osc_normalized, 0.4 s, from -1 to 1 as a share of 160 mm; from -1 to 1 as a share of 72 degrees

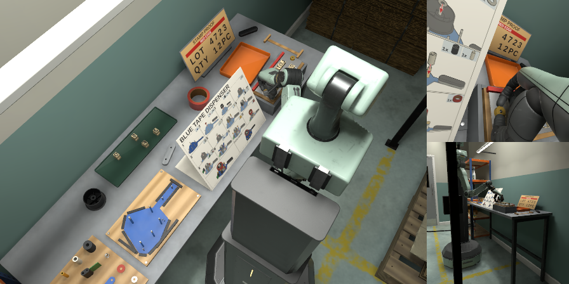R 514 354 937, -1 1 -100, 53 85 1, 5, tips 16 37 129, 24 71 131, 8 52 78, -13 49 71. Base. Camera -448 -60 2296, 40 30 -87, 56 -83 -2

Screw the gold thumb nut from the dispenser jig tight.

[-0.003, -0.007, 0.001, 0.000, -0.003, -0.133, 1.00, 0.010, -0.001, 0.000, 0.000, 0.000, 0.000, 0.000, 0.007, -0.004, 0.000, 0.005, -0.012, 0.000, 0.000, 0.000]
